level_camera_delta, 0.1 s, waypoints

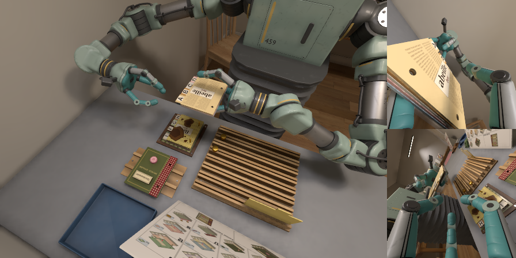R -102 403 429, 91 21 -36, -18 98 9, 40, tips 0 -27 147, 25 15 146, -24 14 147. L 32 370 419, -91 2 41, -2 -100 1, 65, tips 0 41 147, 35 -20 147, -35 -20 147. Base. Camera 588, 2 81 59, 100 -2 0

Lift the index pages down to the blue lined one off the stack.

R500539502506494522491t500504500i497498500m504498499 L565510479500501500499t500500500i501501500m500500500 B500500500
